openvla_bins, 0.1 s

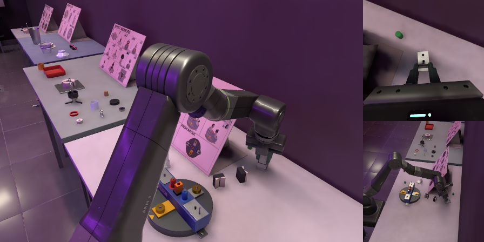R 273 120 890, 16 64 75, 88 24 -40, 23. Base. Camera 613, 0 -86 -51

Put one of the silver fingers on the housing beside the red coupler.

122 122 119 126 122 124 0 128 128 128
